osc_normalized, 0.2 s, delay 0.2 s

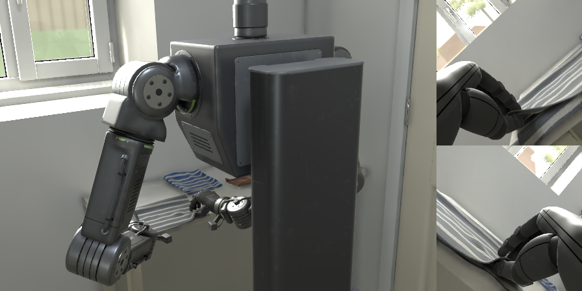R 484 -95 820, 71 13 -69, 68 12 72, 6, tips 13 30 105, 17 48 106, 3 49 105, -11 48 102, -23 49 92. L 482 120 825, 71 -10 -69, -69 10 -72, 3, tips 12 -31 104, 17 -45 105, 4 -48 105, -11 -47 102, -23 -48 92. Base. Camera -681 532 1420, 82 -50 -29, -53 -85 -3

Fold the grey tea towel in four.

[-0.075, 0.000, 0.003, 0.000, 0.000, 0.000, 0.55, 0.001, -0.009, -0.003, -0.001, 0.007, 0.000, 0.000, 0.019, -0.001, 0.000, 0.016, 0.001, 0.000, 0.008, 0.000, -0.076, 0.001, 0.000, 0.000, 0.000, 0.000, 0.51, -0.006, 0.024, 0.006, 0.001, -0.003, 0.005, -0.001, -0.030, 0.000, 0.000, -0.030, 0.000, -0.002, -0.027, 0.000, 0.000, 0.000, 0.000]
